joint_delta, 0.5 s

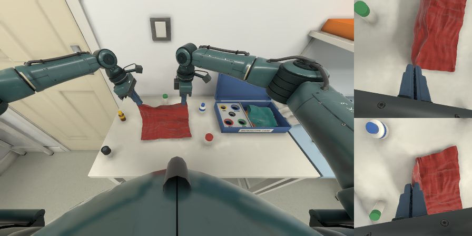R joints 90 12 -91 68 90 -88 -35, 542 -31 124, 1 2 -100, -100 -2 -1, 2. L joints 90 43 -93 83 105 -73 128, 537 177 125, 2 -34 -94, -100 -1 -2, 2. Torso joints 345. Base. Head 0 48. Camera 108 0 491, 67 0 -74, 0 -100 0

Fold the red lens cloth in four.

R495569467650434574562498 L498565461657400613615498 B500500500 E499500
